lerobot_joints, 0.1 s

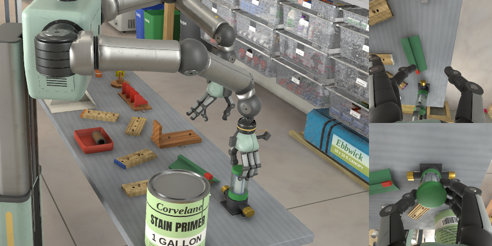R joints 91 -9 -130 52 -57 24 -142, 616 13 1005, -1 0 -100, 49 -87 0, 52, tips 0 -34 144, 23 27 145, 0 36 146, -23 29 146. L joints 104 41 -124 93 -67 12 -18, 544 292 1074, -6 -1 -100, 93 37 -6, 59, tips 0 39 145, 23 -100 132, 0 -37 146, -23 -102 129. Torso joints 935. Base. Camera 356 -1632 1901, 4 91 -41, 100 -1 6
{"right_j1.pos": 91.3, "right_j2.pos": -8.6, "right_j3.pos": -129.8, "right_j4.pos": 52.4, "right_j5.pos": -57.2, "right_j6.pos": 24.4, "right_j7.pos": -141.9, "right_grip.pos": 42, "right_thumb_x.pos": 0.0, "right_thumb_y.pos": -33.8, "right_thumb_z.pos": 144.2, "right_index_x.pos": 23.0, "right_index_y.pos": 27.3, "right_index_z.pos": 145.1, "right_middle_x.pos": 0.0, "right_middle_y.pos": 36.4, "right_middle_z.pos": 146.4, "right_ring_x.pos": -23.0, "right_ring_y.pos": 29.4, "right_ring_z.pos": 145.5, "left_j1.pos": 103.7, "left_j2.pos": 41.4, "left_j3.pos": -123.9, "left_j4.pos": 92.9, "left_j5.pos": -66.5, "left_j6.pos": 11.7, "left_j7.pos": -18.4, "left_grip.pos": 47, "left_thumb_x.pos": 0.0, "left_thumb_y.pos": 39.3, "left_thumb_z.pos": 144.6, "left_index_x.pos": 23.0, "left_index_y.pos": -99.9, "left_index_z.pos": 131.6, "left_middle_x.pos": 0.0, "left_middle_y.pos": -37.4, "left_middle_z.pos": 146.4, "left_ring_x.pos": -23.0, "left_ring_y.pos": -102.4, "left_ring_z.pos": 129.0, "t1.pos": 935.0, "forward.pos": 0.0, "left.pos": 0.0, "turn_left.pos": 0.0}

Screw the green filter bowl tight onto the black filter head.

{"right_j1.pos": 91.2, "right_j2.pos": -8.6, "right_j3.pos": -129.8, "right_j4.pos": 51.8, "right_j5.pos": -57.6, "right_j6.pos": 24.6, "right_j7.pos": -141.5, "right_grip.pos": 30, "right_thumb_x.pos": 0.0, "right_thumb_y.pos": 0.0, "right_thumb_z.pos": 132.3, "right_index_x.pos": 23.0, "right_index_y.pos": 15.1, "right_index_z.pos": 143.1, "right_middle_x.pos": 0.0, "right_middle_y.pos": 10.4, "right_middle_z.pos": 140.4, "right_ring_x.pos": -23.0, "right_ring_y.pos": 12.9, "right_ring_z.pos": 142.4, "left_j1.pos": 103.7, "left_j2.pos": 41.3, "left_j3.pos": -123.8, "left_j4.pos": 92.8, "left_j5.pos": -66.6, "left_j6.pos": 11.7, "left_j7.pos": -18.4, "left_grip.pos": 47, "left_thumb_x.pos": 0.0, "left_thumb_y.pos": 39.6, "left_thumb_z.pos": 144.6, "left_index_x.pos": 23.0, "left_index_y.pos": -102.9, "left_index_z.pos": 128.7, "left_middle_x.pos": 0.0, "left_middle_y.pos": -37.6, "left_middle_z.pos": 146.5, "left_ring_x.pos": -23.0, "left_ring_y.pos": -102.3, "left_ring_z.pos": 128.9, "t1.pos": 935.0, "forward.pos": 0.0, "left.pos": 0.0, "turn_left.pos": 0.0}
